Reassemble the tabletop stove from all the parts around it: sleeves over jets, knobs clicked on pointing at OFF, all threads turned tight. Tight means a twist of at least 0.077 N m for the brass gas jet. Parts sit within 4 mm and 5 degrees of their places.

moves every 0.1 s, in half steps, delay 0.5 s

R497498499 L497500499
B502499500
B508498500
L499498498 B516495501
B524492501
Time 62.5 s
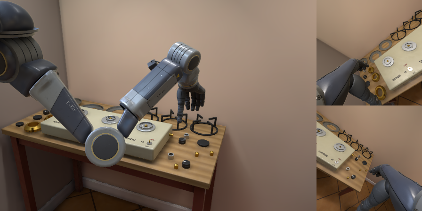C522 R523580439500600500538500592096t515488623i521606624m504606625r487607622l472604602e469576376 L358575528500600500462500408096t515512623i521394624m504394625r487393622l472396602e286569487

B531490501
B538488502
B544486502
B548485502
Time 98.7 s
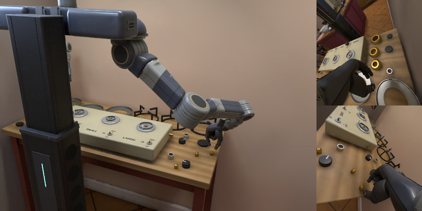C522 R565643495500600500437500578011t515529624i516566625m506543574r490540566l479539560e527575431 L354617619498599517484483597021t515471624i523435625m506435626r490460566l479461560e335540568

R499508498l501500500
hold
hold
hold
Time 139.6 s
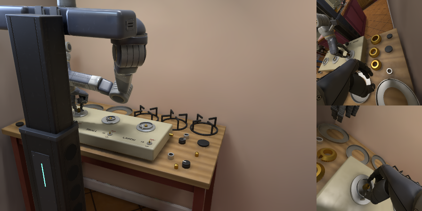C522 R394629559500600499543501590013t514527624i515566625m507545566r490541560l478541553e461590519 L354617619498599517484483597021t515471624i523435625m506435626r490460566l479461560e335540568

R502498499499404503500
R502500499498408501500
R501498502500430500500m500501501e513460534
R500496500501466502500
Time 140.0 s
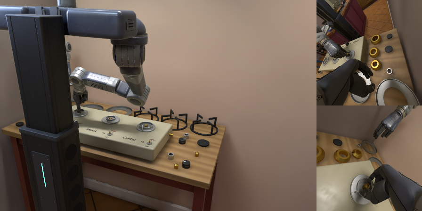C522 R394630559501600499468501595013t515527624i515567625m507542571r490540564l479539558e481592518 L354617619498599517484483597021t515471624i523435625m506435626r490460566l479461560e335540568

hold
hold
hold
R502500499
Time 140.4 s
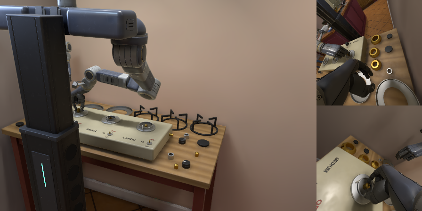C522 R394630559501600500413501548013t515527624i515567625m507543573r490540566l479539559e491585523 L354617619498599517484483597021t515471624i523435625m506435626r490460566l479461560e335540568

Rt500503500i500496500
R502500499498504501500t500504500i500495500
R502498499498508501500i500495500
R502498499500510500500t500503500i500495500
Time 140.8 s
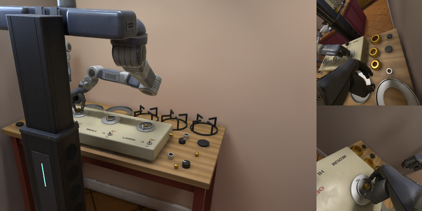C522 R394629559500600501404500527013t515527624i515567625m507544574r490540566l479539559e491582525 L354617619498599517484483597021t515471624i523435625m506435626r490460566l479461560e334540568

R501498497500512500500t500503500i500495500
R501500497500518500500t500503500i500496500
R501500497500528500500t500501500i500500499
R502500495499554498500t501506498i502491497m500500499r500500499
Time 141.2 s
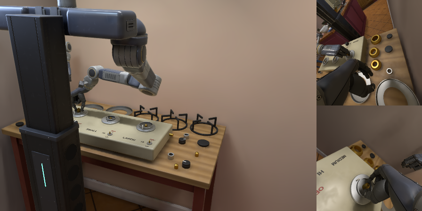C522 R394630559500600500404500528010t515529624i515564626m507544574r490540566l479539559e491582525 L354617619498599517484483597021t515471624i523435625m506435626r490460566l479461560e334540568

R500500496499578498500t502513496i503484495m500500497r500500497l501501498
R500498496502592499500t502517494i503479492
R500498496502598499500i503480492m500500497r500500497l501501497e441524486
R500498496502600499500t504518494m500500497r500500497
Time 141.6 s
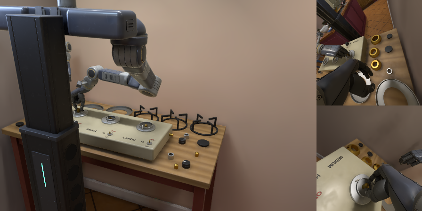C522 R394629559500600499407500537006t515532624i515561626m507544574r490540566l479539559e491584524 L354617619498599517484483597021t515471624i523435625m506435626r490460566l479461560e334540568

R499498496502602499500m500500497l500500498
R499498496502602499500t507518494i503482493m500500497r500500497l500500498e407492508
R500496496500600500500
R499496496500594500500t510518494m500500497r500500497l500501498
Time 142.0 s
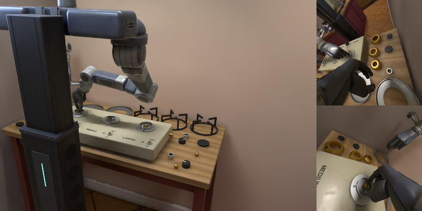C522 R394630559500600498431501573004t514533624i516559626m507544572r490540564l479539558e486590519 L354617619498599517484483597021t515471624i523435625m506435626r490460566l479461560e334540568

R496498495500588500500
R492496497500592500500t512518494i503485494m500500497r500501497l500501498
R493496498500592500500e410456500
R491496499500560500500t514517495i502486495m500500497l500501498
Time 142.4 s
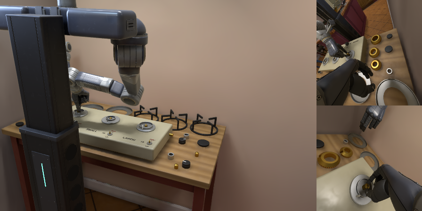C522 R394630559499600499509501600003t510533623i516557625m507544569r490540561l479540555e469592519 L354617619498599517484483597021t515471624i523435625m506435626r490460566l479461560e335540568

R490496502500524500500t509515495i502483493m500501498r500501499
R491496504501504502500
hold
R499500498500500500500r499502499
